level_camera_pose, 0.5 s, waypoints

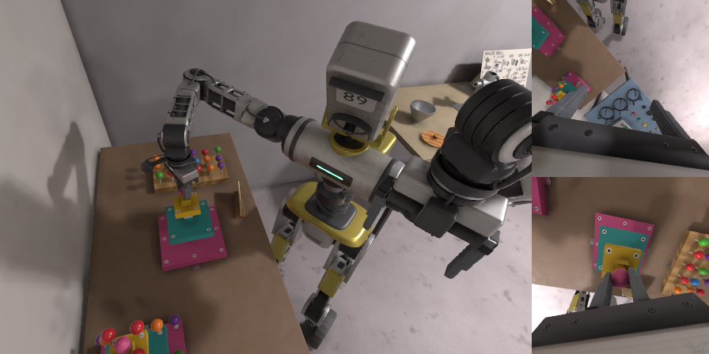R -185 705 615, 0 100 0, -65 0 76, 28. L 235 356 237, 0 100 0, 80 0 -60, 110. Base. Camera 962, 6 71 70, 100 -9 0
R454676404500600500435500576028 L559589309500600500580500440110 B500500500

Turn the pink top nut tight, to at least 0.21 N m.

R454676404500600500525500597000
